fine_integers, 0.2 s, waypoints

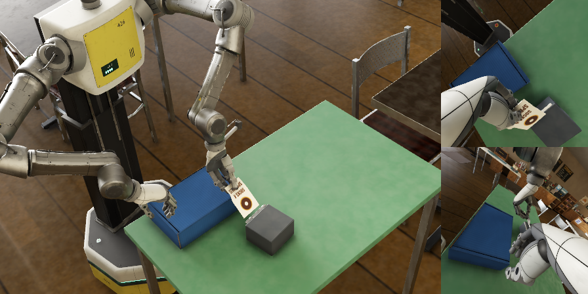R 538 -286 179, 0 0 -100, 48 88 0, 29, tips 15 28 134, 25 73 136, 7 74 135, -11 74 131. L 656 -58 167, 74 -20 -64, 65 -5 76, 0, tips 18 -44 134, 25 -57 135, 6 -56 135, -11 -52 131. Base. Camera 1500 -996 1536, -50 53 -69, 77 63 -8
53793,-28559,17860,-7750,-30398,-49,2926,1485,2805,13427,2452,7323,13571,664,7380,13534,-1138,7407,13135,65554,-5849,16682,17752,15343,6106,0,1757,-4441,13370,2459,-5667,13455,647,-5632,13521,-1106,-5194,13145,0,0,0

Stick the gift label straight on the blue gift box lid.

53789,-27859,17561,-7776,-30376,-138,2918,1441,2790,13425,2451,7343,13575,661,7411,13580,-1140,7400,13138,60732,-7319,16595,17860,14751,6071,78,1658,-5547,12967,2323,-5042,13215,657,-5236,13321,-1107,-5231,13145,25,-7,2
